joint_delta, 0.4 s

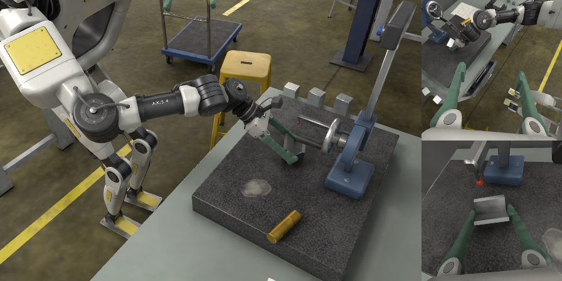R joints 86 21 -63 77 -35 -46 -94, 823 -107 956, 74 19 -64, 24 -97 0, 69. L joints 129 32 -55 139 -80 5 -46, 421 30 1257, 32 -60 -73, -93 -35 -11, 124. Torso joints 466. Camera 958 -894 1694, -33 65 -68, 89 45 0

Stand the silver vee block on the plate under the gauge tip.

R491504487503524503492490 L501500501503500501503500
